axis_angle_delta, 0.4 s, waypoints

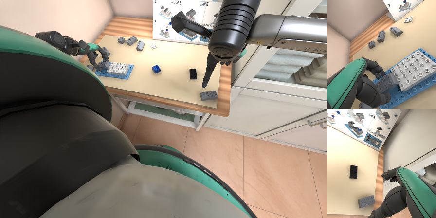R 423 83 159, 0 0 -100, 100 0 0, 96, tips 15 -12 123, 21 106 124, 4 106 125, -13 107 122, -28 104 102. L 308 592 48, 1 -4 -100, -94 -34 0, 44, tips 14 -18 125, 24 -76 126, 6 -76 125, -10 -41 66, -22 -39 59. Base. Camera 112 39 465, 32 30 -90, 56 -82 -8

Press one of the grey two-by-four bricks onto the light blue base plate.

right position: 0.1 0.0 -0.1
left position: 0.1 0.3 0.2; rotation: -0.93 -0.37 0.04 12.1; gripper: 4.4; thumb: 0.0 0.0 0.0; index: 0.0 0.0 0.0; ring: 0.0 0.0 0.1; little: 0.0 0.0 -0.1
base: 0.0 0.1 0.0
